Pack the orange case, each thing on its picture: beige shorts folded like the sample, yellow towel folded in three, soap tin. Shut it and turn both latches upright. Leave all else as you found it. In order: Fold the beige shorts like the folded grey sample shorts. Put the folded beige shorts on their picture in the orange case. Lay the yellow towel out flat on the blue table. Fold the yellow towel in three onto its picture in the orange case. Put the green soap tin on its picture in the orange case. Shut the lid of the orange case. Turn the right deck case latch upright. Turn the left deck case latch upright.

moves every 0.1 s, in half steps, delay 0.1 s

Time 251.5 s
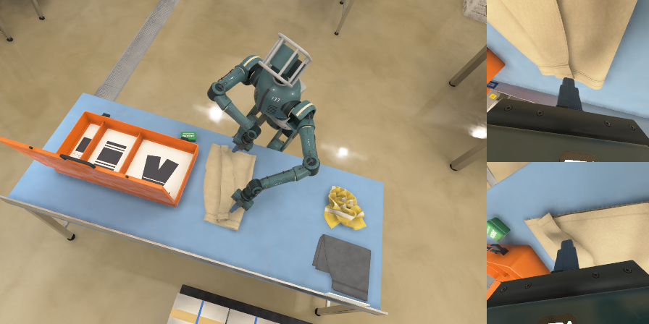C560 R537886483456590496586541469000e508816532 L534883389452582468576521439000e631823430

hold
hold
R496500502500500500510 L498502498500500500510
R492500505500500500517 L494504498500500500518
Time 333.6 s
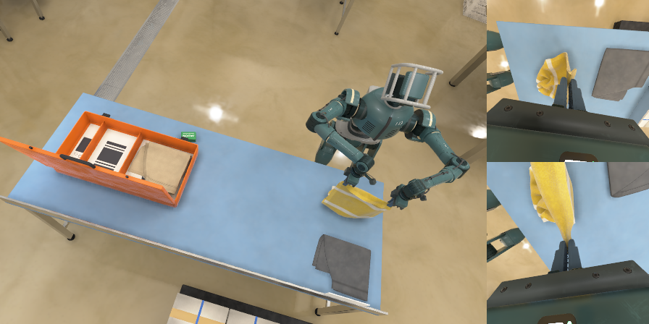C560 R676832413500600500458500409004e629784470 L731832388500600500458500409006e800785419

R503442508496496502500 L509444517496494500500
R503442508496496500500 L511442519496496500500
R501442508498496500500 L509442519498496500500
R502440506498494502500e509468509 L507440518498494502500
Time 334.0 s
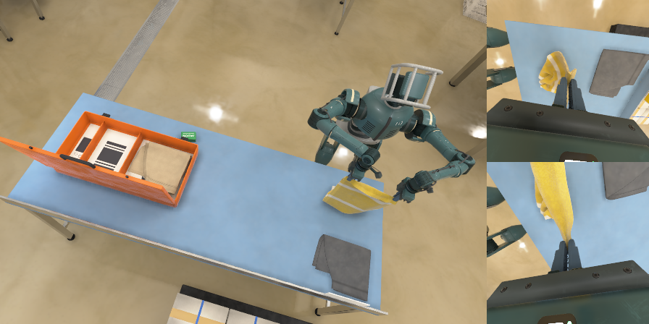C560 R677820415500600498461498408004e629779472 L733820392499600497461497408006e802779422

R503440508496494502500 L509440517498494502500
R503440508496496502500 L509440517498494500500
R502442506496496500500 L509442515496494500500
R502442506496496500500e513470509 L507440514e503468518
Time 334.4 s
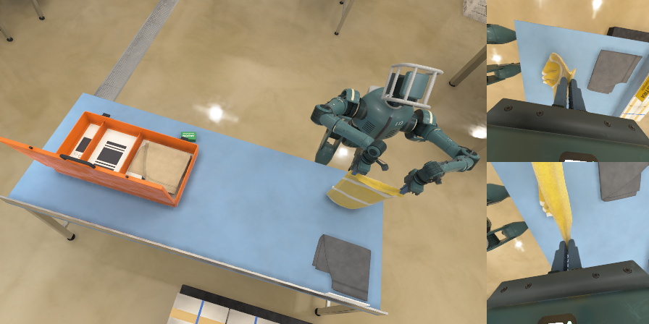C560 R677807417499600496465495406004e631773474 L735807396499600496466495406006e804773424

R502440506496496502500e517458517 L507440514496496502500
R503440508496496502500e519454521 L507440516496496502500
R503440508494496502500e520454523 L507440514496496502500e500458526
R502442506494496502500e521456521 L507438512496498500500e498454528
